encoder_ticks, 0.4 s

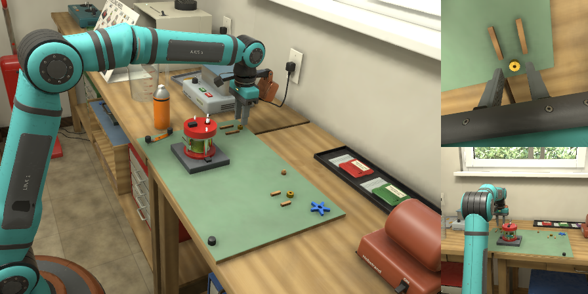R joints 14 15 84 0 80 6, 790 -181 51, 0 0 -100, 34 94 0, 34. Camera -95 -883 621, 64 57 -52, 69 -72 6
2207,2220,3005,2050,2964,2116,34

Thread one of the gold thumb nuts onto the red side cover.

2208,2222,3016,2050,2950,2115,34
